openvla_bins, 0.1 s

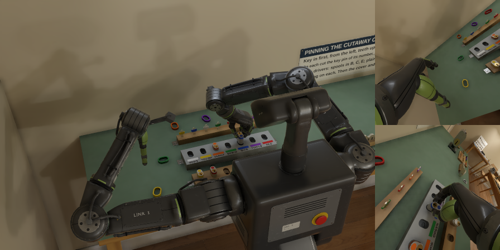R 199 35 1746, 4 79 62, 96 -21 21, 14, tips 15 33 124, 23 62 125, 7 62 125, -10 43 56, -22 42 51. L -149 77 1460, 4 78 63, 29 59 -75, 96, tips 15 12 123, 24 -105 124, 6 -106 125, -10 -40 66, -21 -39 59. Base. Camera 1998, -4 -78 -63

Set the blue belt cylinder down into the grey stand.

128 130 129 128 128 128 0 128 128 128 128 128 128 128 128 128 128 128 128 128 128 128 128 128 128 128 128 128 255 128 128 128 128 128 128 128 128 128 128 128 128 128 128 128 128 128 128
